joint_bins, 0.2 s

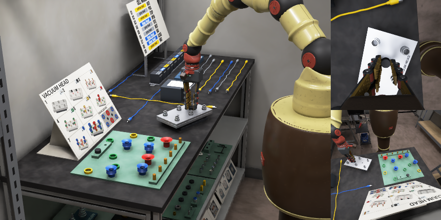R joints 55 51 27 60 0 42 62, 436 -587 72, 0 1 -100, -89 46 0, 23. Torso joints 414. Camera 510 1630 1006, 2 -92 -40, -100 -2 -1

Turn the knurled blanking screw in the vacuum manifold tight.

128 128 128 128 129 128 207 0 128
